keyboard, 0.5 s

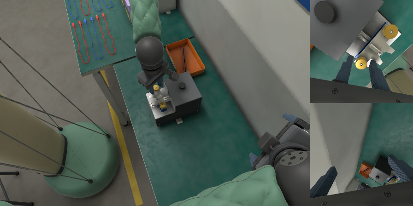R 223 507 159, 18 80 57, -58 56 -60, 110. L -63 707 441, 0 100 1, -71 0 -70, 35. Base. Camera 836, -8 88 46, 100 10 0

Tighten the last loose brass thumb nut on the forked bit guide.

L> w1 q42
